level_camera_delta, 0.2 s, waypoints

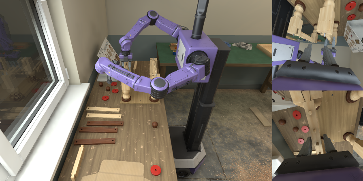R -78 678 1209, -1 100 0, 100 1 -2, 40. L -89 581 1017, 46 53 71, -84 0 54, 40. Base. Camera 897, 0 60 80, 100 0 0

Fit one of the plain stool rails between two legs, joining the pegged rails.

R500470510499499499500 L500500500500500500500 B500500500
